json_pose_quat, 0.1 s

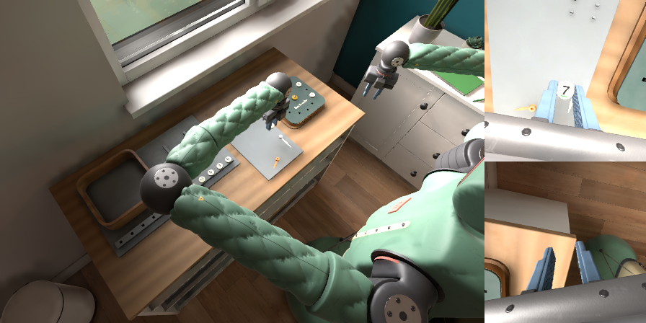R 455 -512 90, 0 0 -100, -94 -34 0, 30. L 654 -103 90, 0 1 -100, -9 -100 -1, 23. Base. Camera 303 452 968, 32 -36 -88, -73 -69 1
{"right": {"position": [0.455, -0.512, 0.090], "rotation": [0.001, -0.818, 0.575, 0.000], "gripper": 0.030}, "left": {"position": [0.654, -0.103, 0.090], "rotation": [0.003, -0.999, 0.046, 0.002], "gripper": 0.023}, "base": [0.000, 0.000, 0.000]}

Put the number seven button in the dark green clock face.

{"left": {"position": [0.646, -0.169, 0.085], "rotation": [0.000, -0.999, 0.050, 0.000], "gripper": 0.000}}
